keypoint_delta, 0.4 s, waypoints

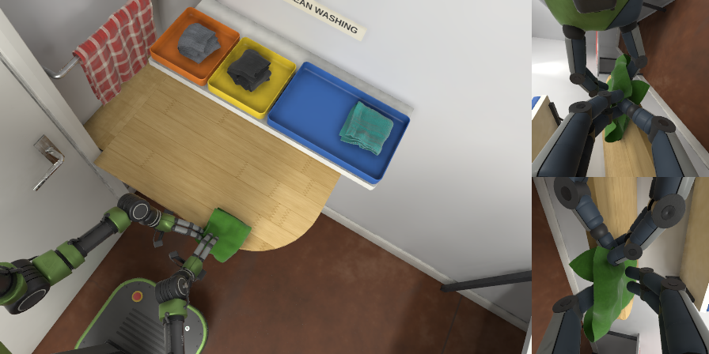R -39 1259 254, 49 26 83, 13 -97 22, 14, tips 0 -16 145, 12 15 146, -12 15 146. L -85 1259 276, 93 27 -24, -27 96 7, 0, tips 0 5 145, 12 -4 147, -12 0 147. Base. Camera 1284, 11 93 36, 99 -11 0

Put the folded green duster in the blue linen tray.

R502496503496509495496531493t500506500i500494500m500494500 L499500500t500483491i500515493m500512493 B500500500
